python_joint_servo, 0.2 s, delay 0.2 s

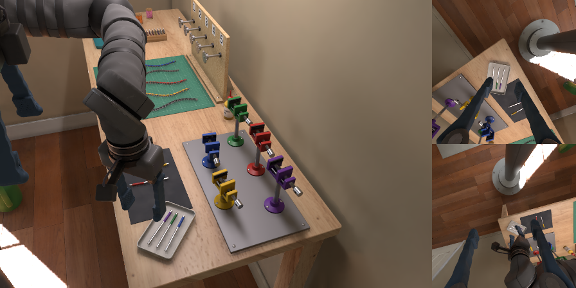R joints 111 34 -75 125 -104 125 -135, 327 -94 364, 0 0 -100, -14 99 0, 124. L joints 84 11 -88 98 -136 115 -69, 463 -34 137, 3 5 -100, -89 46 -1, 53. Camera 540 -472 677, 10 74 -66, 99 -10 4
right.servo_j([1.941, 0.590, -1.317, 2.185, -1.807, 2.175, -2.358])
right.gripper.move(0.124)
left.servo_j([1.473, 0.199, -1.544, 1.712, -2.370, 2.013, -1.205])
left.gripper.move(0.053)

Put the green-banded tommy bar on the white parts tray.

left.servo_j([1.484, 0.199, -1.542, 1.716, -2.361, 2.022, -1.206])
left.gripper.move(0.124)
